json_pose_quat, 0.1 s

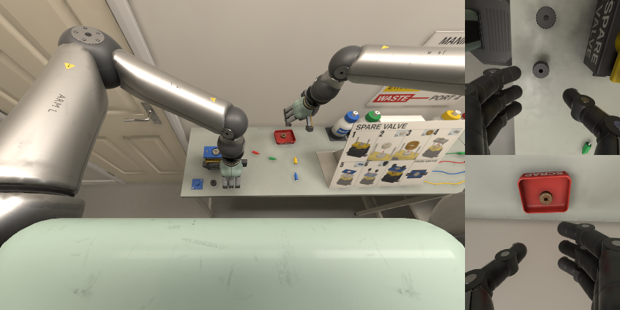R 597 -277 169, 36 -3 -93, -9 99 -6, 35, tips 0 -27 145, 23 25 146, 0 26 147, -23 25 146. L 359 3 93, 0 1 -100, 100 1 0, 45, tips 0 32 145, 23 -32 146, 0 -31 146, -23 -31 147. Base. Head 0 60. Camera 122 -3 680, 50 0 -87, 0 -100 0
{"right": {"position": [0.597, -0.277, 0.169], "rotation": [0.182, -0.050, 0.982, -0.023], "gripper": 0.035, "thumb": [0.000, -0.027, 0.145], "index": [0.023, 0.025, 0.146], "middle": [0.000, 0.026, 0.147], "ring": [-0.023, 0.025, 0.146]}, "left": {"position": [0.359, 0.003, 0.093], "rotation": [0.004, -0.704, -0.710, -0.003], "gripper": 0.045, "thumb": [0.000, 0.032, 0.145], "index": [0.023, -0.032, 0.146], "middle": [0.000, -0.031, 0.146], "ring": [-0.023, -0.031, 0.147]}, "base": [0.000, 0.000, 0.000], "head": [0.000, 1.048]}

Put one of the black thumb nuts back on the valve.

{"right": {"position": [0.597, -0.276, 0.169], "rotation": [0.182, -0.051, 0.982, -0.024]}, "left": {"position": [0.358, 0.003, 0.063], "rotation": [0.003, -0.704, -0.710, -0.001], "gripper": 0.041, "thumb": [0.000, 0.029, 0.145], "index": [0.023, -0.030, 0.146], "middle": [0.000, -0.029, 0.146], "ring": [-0.023, -0.030, 0.147]}, "head": [-0.002, 1.046]}
